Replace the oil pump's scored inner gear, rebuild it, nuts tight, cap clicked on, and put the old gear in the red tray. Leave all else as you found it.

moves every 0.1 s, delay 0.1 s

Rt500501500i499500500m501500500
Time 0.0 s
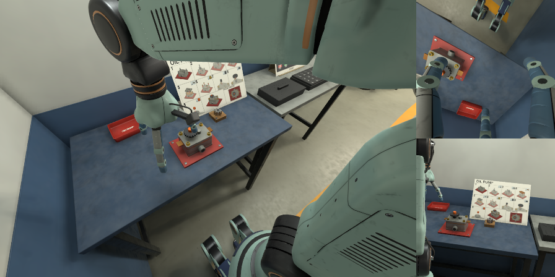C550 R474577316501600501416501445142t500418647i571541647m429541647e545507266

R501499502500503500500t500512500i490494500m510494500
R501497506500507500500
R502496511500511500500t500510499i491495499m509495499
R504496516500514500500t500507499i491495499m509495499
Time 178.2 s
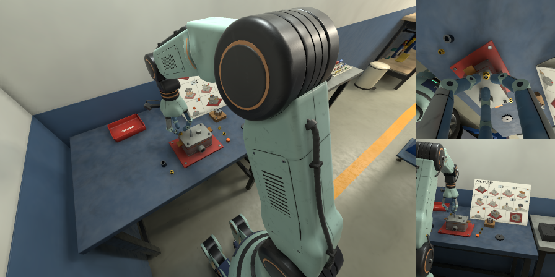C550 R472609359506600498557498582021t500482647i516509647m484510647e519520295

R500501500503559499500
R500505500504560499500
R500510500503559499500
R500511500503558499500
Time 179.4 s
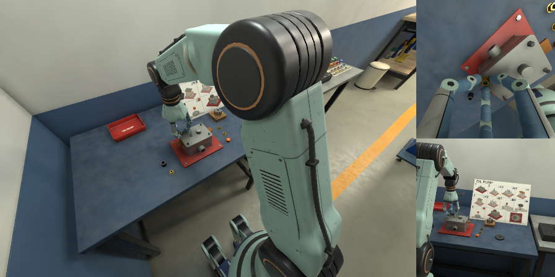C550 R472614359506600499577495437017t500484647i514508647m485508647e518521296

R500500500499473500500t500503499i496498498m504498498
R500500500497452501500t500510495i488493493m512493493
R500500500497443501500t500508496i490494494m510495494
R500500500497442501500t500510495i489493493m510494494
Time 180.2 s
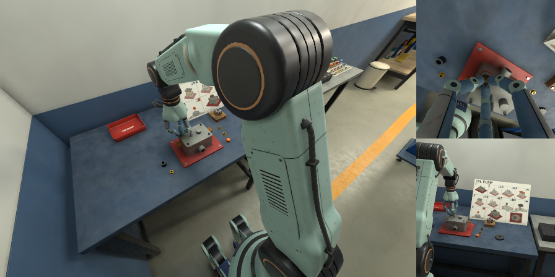C550 R472614359506600499575496566008t500488646i510507646m490506645e518521296

R500500500497442501500t500512494i484489490m515492491
R500500499497441501500t500513493i484489489m516491490
R500500499497441501500t500514492i483488488m517491489
R500500499496440501500t500515492i482488487m518490488
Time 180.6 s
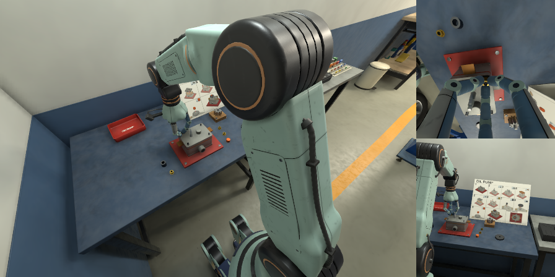C550 R472614359506600499498501600008t500488646i510507646m490506645e518520296

R500500500497441500500i481487487m519489488
R500500500497441500500t500516491i481486486m521489486
R501499499497441501500
R501500499496441501500t500518490i479486485m522488485
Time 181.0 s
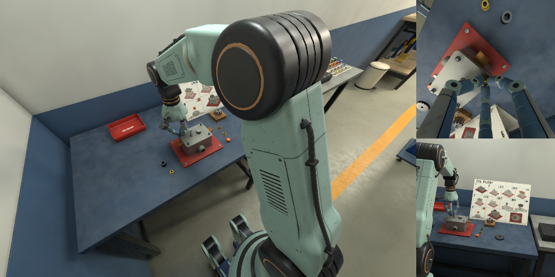C550 R472614359506600499428505569007t500488646i509506645m490505645e518521296

R500500499497441501500
R500500500497442501500
R500500500497441501500
R500500500497441500500t500517490i481486486m521490486
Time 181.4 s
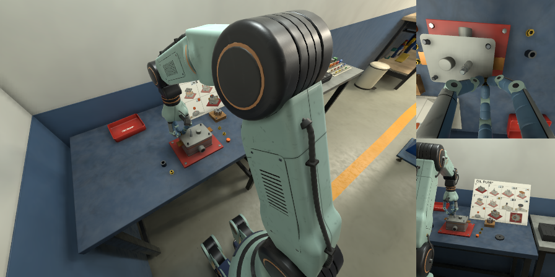C550 R472614359505600499403505477007t500488646i509506645m490505645e518521296

R500500500497440501500
R500500499497442501500i482487487m520490487
R501500499497442501500
R500500500497445501500
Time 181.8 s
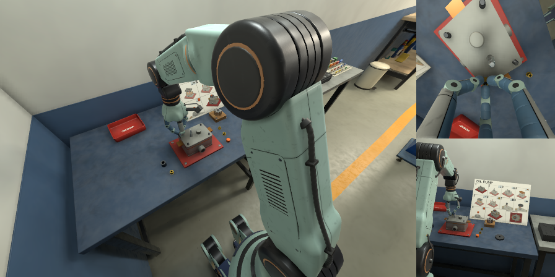C550 R472614359506600499457501410007t500488646i510506646m490505645e518521296

R500500500499466500500
R500500499500488500500
R500500499500498500500t500514492i484489489m516492490
Rt500512493i486490491m514493492
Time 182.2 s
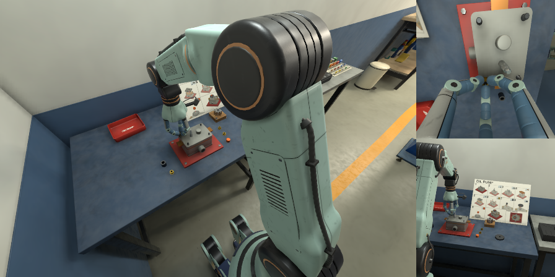C550 R472614359506600499498499400007t500488646i510506646m490506645e518521296

Rt500510495i488492493m512494494
R501498500t500504498i496497498m504498498
R501495500500504500500t500499500i501501500m499501500
R500494500501525500500t500497500i503502500m498502500
R500493500502547499500t500497500i504502500m497502500
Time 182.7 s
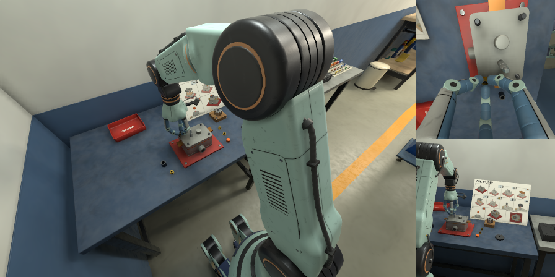C550 R472613359506600499490499400010t500486646i511506646m489506646e518520296

R500492500503557499500t500497500
R500491500503558499500t500498500i503502500
R500493500503559499500t500498500m498501500
R500497500503560499500
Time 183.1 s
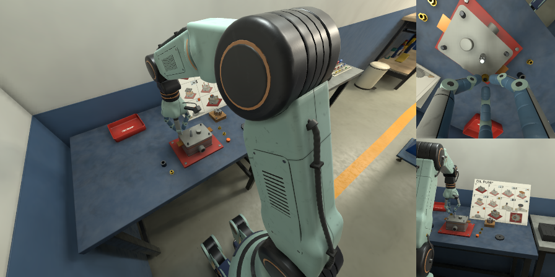C550 R472609359506600499419504442018t500483646i515508646m486508646e519520295

R500500500503559499500m498501500
R500501500503559499500m499501501
R500500500503559499500i501500501
R500500500503559499500
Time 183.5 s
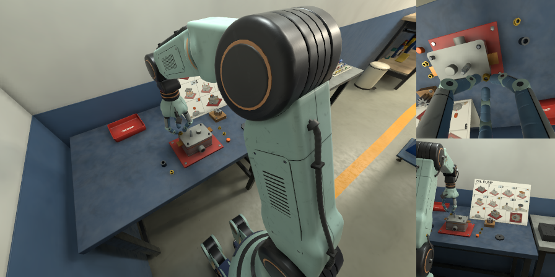C550 R472609359506600499404506527020t500482646i515509646m484509646e519520295

R500500500503560499500
R500500500503559499500
R500500500503559499500
R500500500503559500500
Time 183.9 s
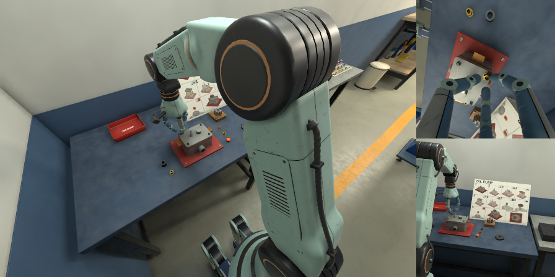C550 R472609359506600499461504592021t500482646i516509647m484510647e519520295

R500500500503559500500
R500500500503559499500
R500500500503559499500
R500500500503560499500
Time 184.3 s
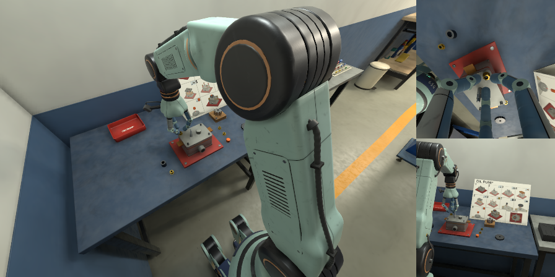C550 R472609359506600499537499593021t500482646i516509647m484510647e519520295

R500500500503559499500
R500501500503559499500
R500505500503559499500
R500510500503560499500
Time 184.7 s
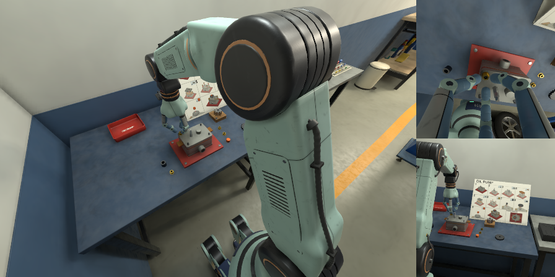C550 R472609359506600499595495529021t500482646i516509647m484510647e519520295

R500512500503560499500
R500510500503554499500
R500505500502534499500
R500502500
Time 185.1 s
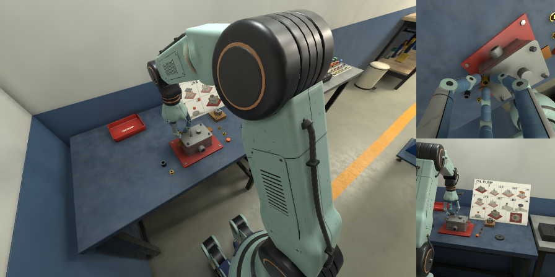C550 R472614359506600499580495440021t500482646i516509647m484510647e518520296

hold
R500500500500500500500
hold
Rt500505500i495498500m504497500
R500500500500498500500
R500500500500492500500t500505500i495497500m505497500
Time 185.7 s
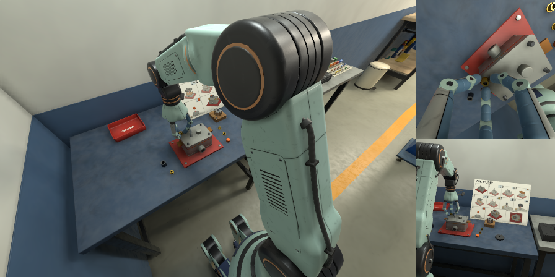C550 R472614359506600499577495436019t500483646i516509647m485509647e518521296

R500500500499472500500t500502499i496497498m504498498
R500500500497452501500t500509495i487493492m512493492
R500500500497443501500t500510494i486492491m513493491
R500500500497442501500t500512494i486491491m513492492
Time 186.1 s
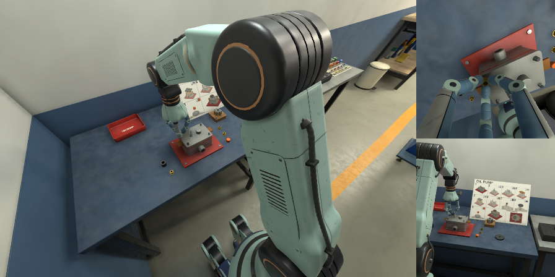C550 R472614359506600499596494472009t500487646i511506646m490506646e518521296

R500499499497442501500i486491491m514492492
R500499500497441501500t500512494i484490490m515492491
R500499500497441501500t500513493i483489489m516491490
R500499499497441501500i483489488m517490489
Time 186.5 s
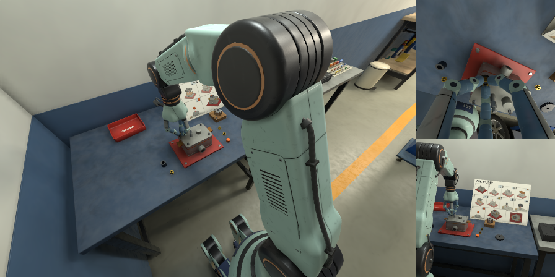C550 R472614359506600499582496556008t500488645i510506646m490506645e518521296

R500500499497441501500t500514492i482488487m518490488
R500499499497442501500t500515492i481488487m519489488
R500499499496441501500t500516491i480487486m520489486
R500500499496441500500i479487485m521488485
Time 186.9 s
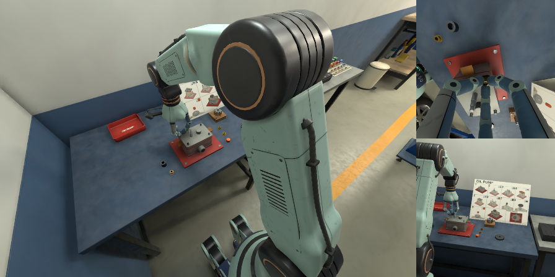C550 R472614359506600499508500600007t500488645i510506645m490506645e518520296

R500500499497440500500t500517490i479486484m522488484
R500499499497441501500t500518490m523487483
R500499499497442501500t500518489i480486484
R500499499497441501500t500519489i479486484m524486482
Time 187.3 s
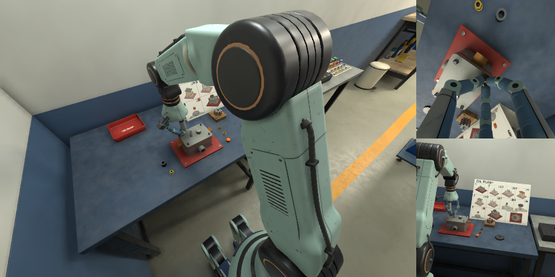C550 R472614359506600499428505569006t500489645i508506645m490506645e518521296

R500499499497441501500t500520488i478485483m525486482
R500499499496441501500
R500500499497442500500
R500500499497442500500t500519488i478485483m524487483
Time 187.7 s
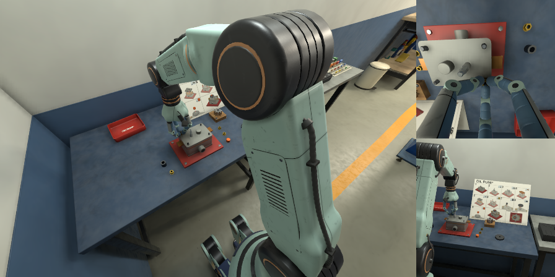C550 R472614359505600499401505487006t500489645i509506645m490505645e518521296

R501500499497440501500
R501500500497441501500t500519489i479486484m523488484
R501500500497442500500
R500500500497445500500
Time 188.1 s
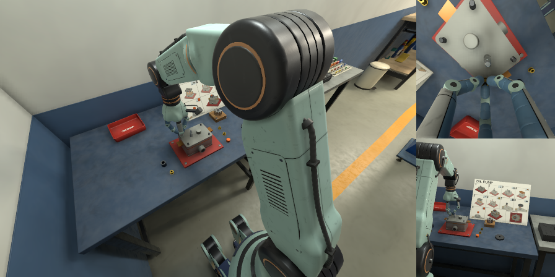C550 R472614359505600499447502415007t500488646i509506645m490505645e518520296

R500500500498466500500m523489484
Rm523489485
R500500500500498500500t500516491i482487487m520491488
Rt500513493i486489490m516493491
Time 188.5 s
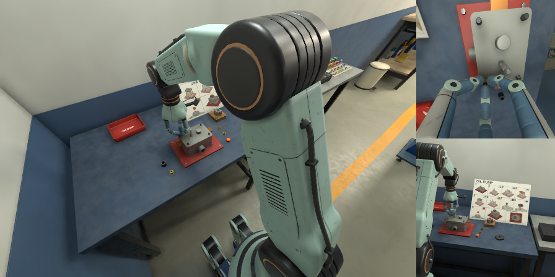C550 R472614359506600499497499400007t500488646i509506646m490505645e518521296

hold
Rt500510495i489492493m512494494
R501498500t500503498i496497498m504498498
R501495500500504500500t500499500i500501500m499500500
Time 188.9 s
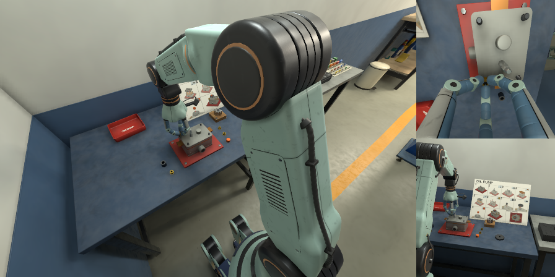C550 R472614359506600499498499400008t500488646i510505646m490506645e518521296

R500494500501525500500t500497500i502502500m498501500
R500493500503547499500t500497499i503502499m498501499
R500492500503557499500t500498500
R500490500503559499500t500498500i503502500m497502500
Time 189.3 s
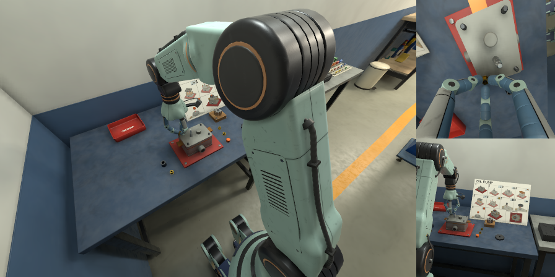C550 R472612359506600499462501407013t500485646i512507646m488507646e518520296

R500493500503559499500t500498501i503502501m497502501
R500498500503560499500
R500500500503560499500
R500500500503559499500
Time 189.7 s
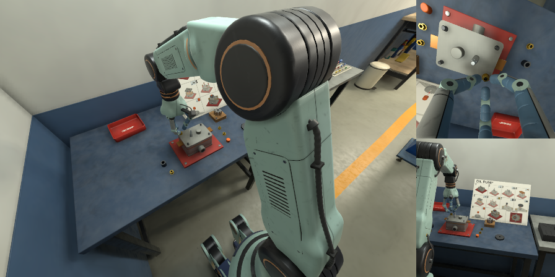C550 R472609359506600499404505472019t500482646i515509646m485508646e519520295

R500500500503559499500
R500500500503559499500
R500500500503558499500
R500500500503559499500
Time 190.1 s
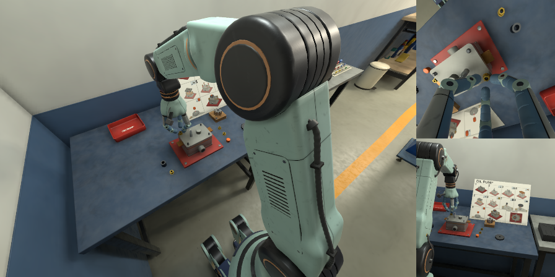C550 R472609359506600499418506557020t500482646i516509646m485509646e519520295

R500500500503560500500
R500500500503560500500
R500500500503559499500
R500500500503559499500
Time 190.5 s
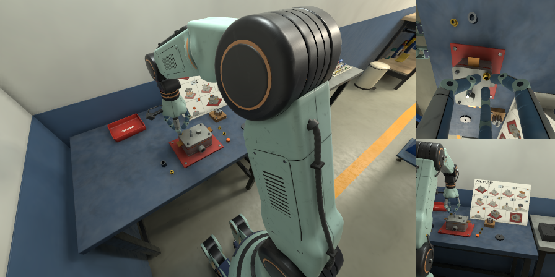C550 R472609359506600499493502600020t500482646i516509646m485509646e519520295

R500500500503560499500
R500500500503559499500
R500500500503560499500
R500501500503559499500
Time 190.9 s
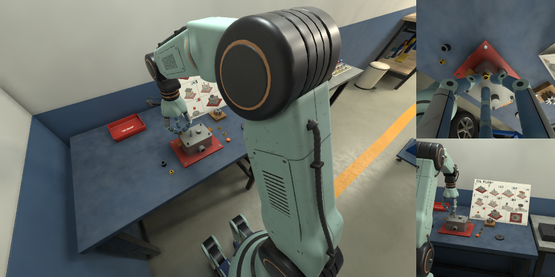C550 R472609359506600499574497568020t500482646i516509646m485509646e519520295

R500505500503559499500
R500510500503559499500
R500512500503560499500
R500510500503555499500
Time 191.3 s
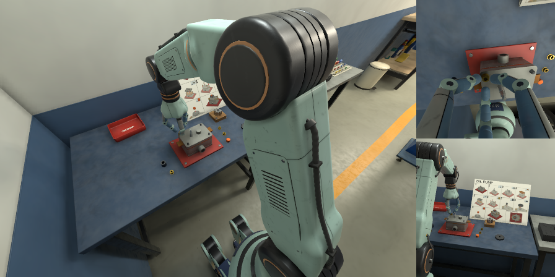C550 R472611359505600499599494484020t500482646i516509646m485509646e519520296

R500506500502535499500
hold
hold
hold
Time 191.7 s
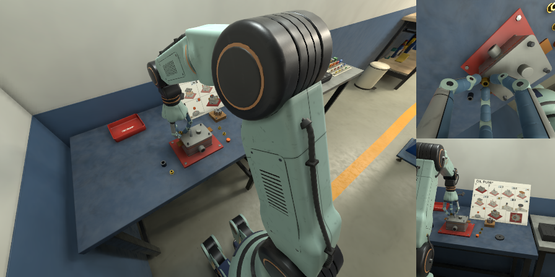C550 R472614359506600499577495436020t500482646i516509646m485509646e518521296

R500500500500498500500t500505500i496498500m503498500
R500500500500493500500
R500500500499473500500t500505500i496498500m504498500
R500500500497452501500t500501500i499499500m502499500
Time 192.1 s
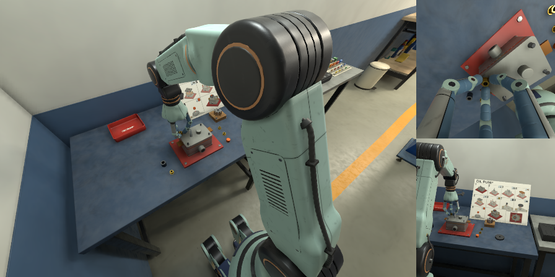C550 R472614359506600499580495440014t500486647i513508646m486508646e518521296

R500500499497442501500t500506497i494496497m506497497
R501500500497442501500i493495495m506497496
R500500500497441501500t500508496i491494495m508496496
R500500500497441501500t500509496i491494495m508495496
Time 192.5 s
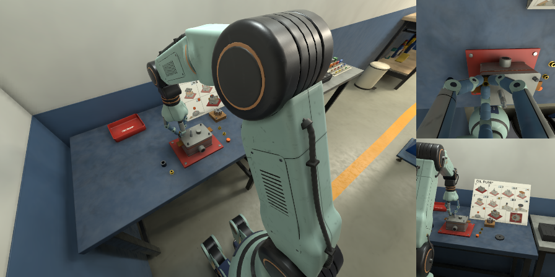C550 R472614359506600499599494515010t500487646i511507646m489506645e518521296

R500499500497441501500t500509496i490494495m509495495
R500499500497441501500t500509496i489493494m510494494
R500500500497441501500t500510495i488492493m511493493
R500500500497441501500t500511495i487492493m513493493
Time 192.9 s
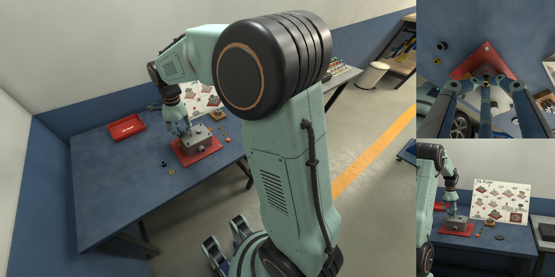C550 R472614359506600499550498587009t500488646i510507646m489506645e518521296

R500499500497441501500t500512494i486491492m514493492
R500499500497442501500i486491491m515492491
R500500500497441500500t500513493i485490490m516491490
R500500499497440500500t500514492i484489489m517491489
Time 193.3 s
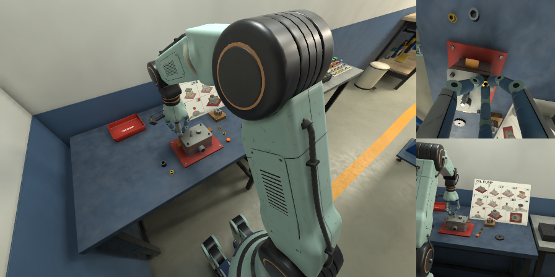C550 R472614359505600499465503594008t500488646i510507646m489506645e518520296

R500499499497442501500t500515492m517490489
R500499500497441501500t500516491i485490490m518490488
R500499500497442501500i484489489m519489487
R500499499497442500500t500517490i483489488m520488486
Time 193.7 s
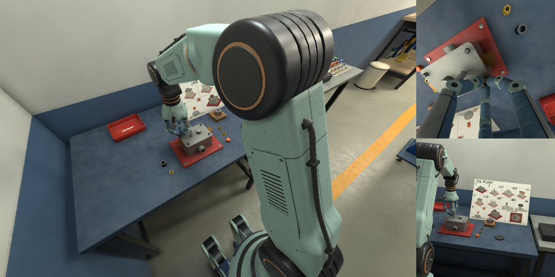C550 R472614359506600499405506531006t500489646i508506645m490506645e518520296

R500499499497441500500
R500499499497441501500
R500499499497441501500
R500500500497441501500i484488488m520490487
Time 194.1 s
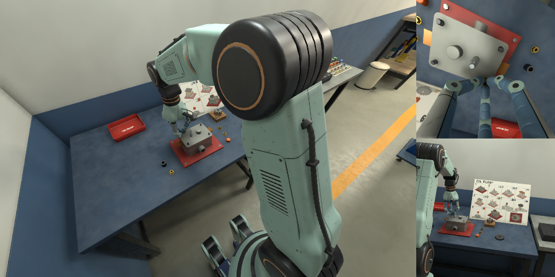C550 R472614359506600499416504446007t500488646i508506645m489505645e518520296

R500500500497441501500
R500499500497445501500
R500500499498466500500
Ri482487487
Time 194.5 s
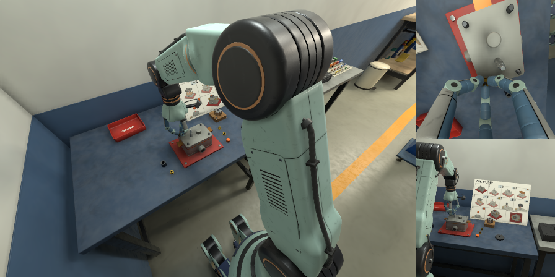C550 R472614359506600499487499401007t500488646i509506645m490505645e518521296

R500500499500498500500
hold
hold
R500497500t500514493i486490491m515492491
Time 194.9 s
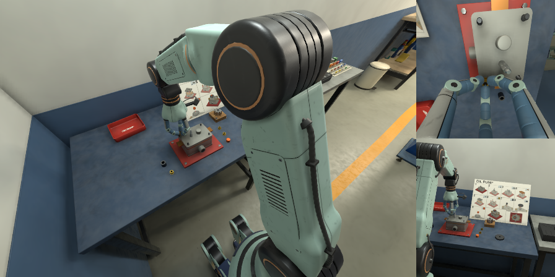C550 R472614359506600499498499400007t500488646i510506645m490505645e518521296

R500495500500505500500t500505498i495497497m505497497
R500493500501525500500t500499500i501500500m499500500
R501491500503547499500t500497500i502501500m497501500
R501490499503558499500t500496500i503502500m496502500
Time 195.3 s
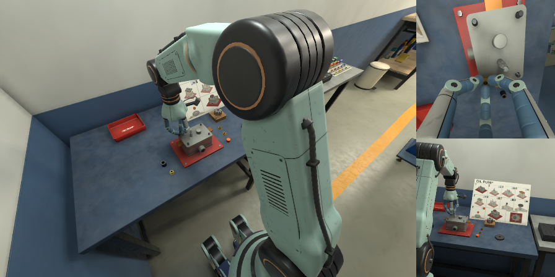C550 R472612359506600498482500402009t500487647i510506646m490506645e518520296

R500491499503559499500t500495500i504503501
R500494500503559499500i503502501m497502501
R500498501503559499500i503501501m498502501
R500500501502559499500i502501500
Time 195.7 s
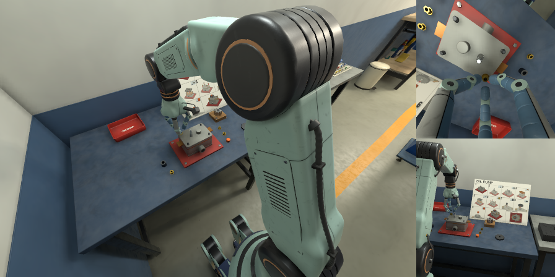C550 R472609359506600499413505451017t500482646i514508646m486507645e519519295

R500501500502559499500
R500500500503559499500
R500500500503559499500
R500500500503559499500
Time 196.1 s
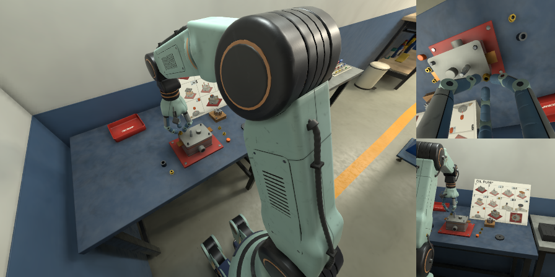C550 R472609359506600499408506538020t500482646i516509646m485509646e519520295

R500500500503559499500
R500500500503560499500
R500500500503559499500
R500500500503559499500
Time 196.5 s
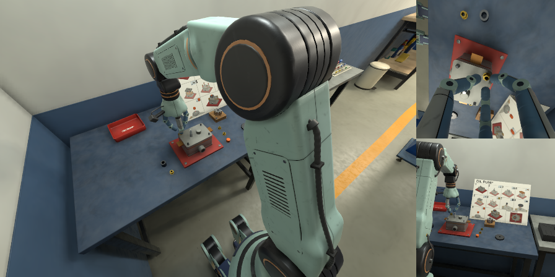C550 R472609359506600499472503596020t500482646i516509646m485509646e519520295

R500500500503560499500
R500500500503559499500
R500500500503559499500
R500500500503559499500
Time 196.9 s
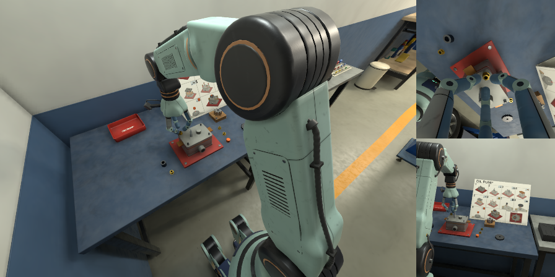C550 R472609359506600498548499588020t500482646i516509646m485509646e519520295

R500501500504560499500
R500505500504560499500
R500509499503559499500
R500512500503559499500
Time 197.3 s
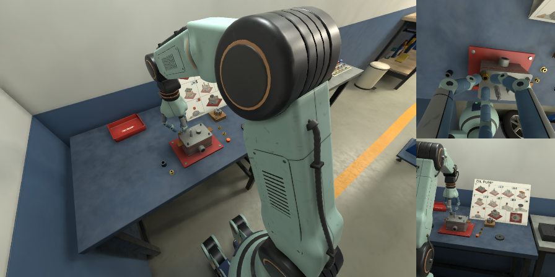C550 R472609359506600499598494518020t500482646i516509646m485509646e519520295

R500511500503555499500
R500506500502534499500
R500501500501513500500
hold
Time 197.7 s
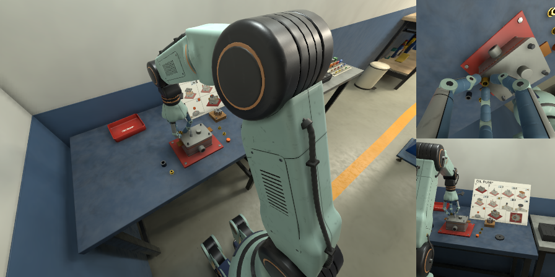C550 R472614359506600499580494440020t500482646i516509646m485509646e518521296

R500500500
Rt500505500i497498500m503498500
R500500500500498500500
R500500500499492500500t500505500i496498500m504498500
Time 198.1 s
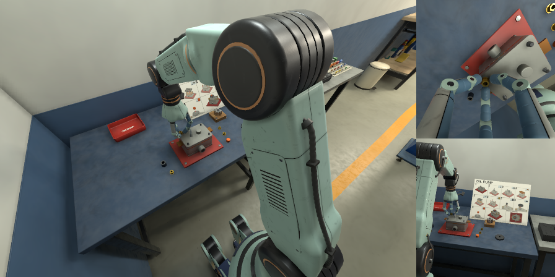C550 R472614359506600499577495437017t500484646i515508646m486508646e518520296

R500500500498472500500t500500501i496498500m504498500
R500500500498452501500t500503498i497498498m503498498
R500500499497443501500t500511494i488493493m512493493
R500500500497442501500t500518490i481488486m520489486
